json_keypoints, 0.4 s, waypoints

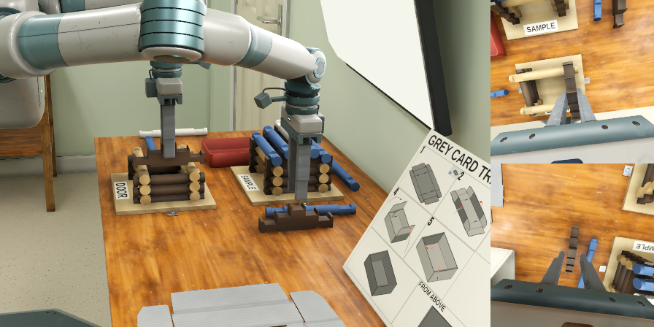R 640 -375 87, 0 0 -100, 0 100 0, 40. L 397 -200 129, 0 0 -100, 0 -100 0, 23. Base. Camera 218 -1682 620, 22 92 -33, 97 -22 2
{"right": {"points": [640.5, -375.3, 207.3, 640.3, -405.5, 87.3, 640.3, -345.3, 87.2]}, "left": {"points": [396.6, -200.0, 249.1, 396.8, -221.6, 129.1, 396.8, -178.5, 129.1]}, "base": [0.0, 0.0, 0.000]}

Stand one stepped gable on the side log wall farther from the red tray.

{"right": {"points": [639.8, -374.7, 159.7, 639.8, -404.8, 39.8, 639.9, -345.5, 39.5]}, "left": {"points": [396.9, -199.4, 227.7, 396.7, -209.2, 107.7, 396.6, -189.2, 107.8]}, "base": [0.0, 0.1, 0.001]}
